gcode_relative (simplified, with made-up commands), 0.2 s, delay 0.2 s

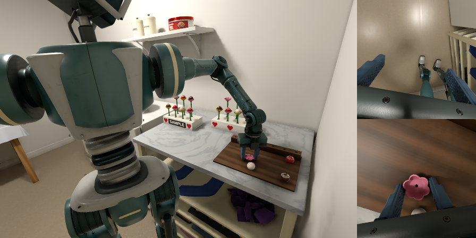R -30 -549 29, 10 -5 -99, -46 -89 0, 46. L 473 317 269, 0 0 -100, 0 -100 0, 110. Base. Camera -513 -33 508, 87 -32 -38, -38 -92 -8

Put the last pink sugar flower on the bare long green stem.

T1 G91 G1 X14.7 Y-12.5 Z32.1 A0.0 B0.1 C-1.9 S43.2
